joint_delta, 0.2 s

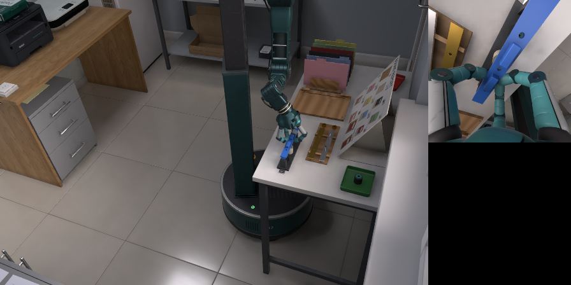R joints 102 -2 114 40 -101 111, 90 -299 820, 0 0 -100, -93 36 0, 14, tips 0 -31 138, 6 4 135, -6 4 135. Torso joints 695. Base. Camera -30 -1585 1986, -11 74 -67, 99 5 -11

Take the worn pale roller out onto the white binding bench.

R500504523503480517486t500515492i484490485m516491486 B500500500
